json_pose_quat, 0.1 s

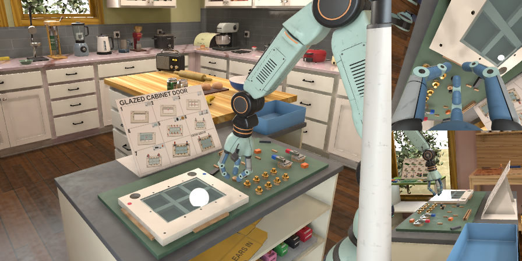R 399 37 86, 15 1 -99, 99 6 15, 25, tips 0 -20 146, 18 10 146, -18 10 147. Base. Camera -227 728 586, 71 -60 -35, -64 -77 0
{"arm": {"position": [0.399, 0.037, 0.086], "rotation": [0.050, 0.685, 0.725, 0.054], "gripper": 0.025, "thumb": [0.000, -0.020, 0.146], "index": [0.018, 0.010, 0.146], "middle": [-0.018, 0.010, 0.147]}, "base": [0.000, 0.000, 0.000]}

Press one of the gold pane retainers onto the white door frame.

{"arm": {"position": [0.400, -0.006, 0.077], "rotation": [0.020, 0.677, 0.736, 0.021], "gripper": 0.026, "thumb": [0.000, -0.021, 0.147], "index": [0.019, 0.011, 0.147], "middle": [-0.018, 0.011, 0.147]}}
